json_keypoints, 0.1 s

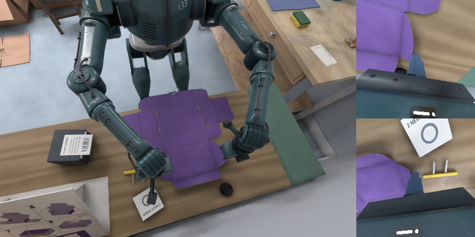R 633 -150 825, 6 0 -100, -1 -100 0, 0. L 638 142 829, 9 1 -100, 1 100 1, 0. Base. Camera 684 -130 1463, -35 16 -92, 25 97 8
{"right": {"points": [625.5, -150.0, 944.9, 632.6, -140.4, 825.1, 632.5, -160.4, 825.2]}, "left": {"points": [626.3, 140.8, 948.9, 637.7, 151.9, 829.6, 637.4, 131.9, 829.4]}, "base": [0.0, 0.0, 0.000]}

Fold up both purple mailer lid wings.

{"right": {"points": [625.9, -130.6, 952.0, 632.6, -115.6, 832.7, 632.6, -135.6, 831.8]}, "left": {"points": [626.6, 122.7, 955.8, 637.7, 129.3, 836.0, 637.2, 109.3, 836.6]}}
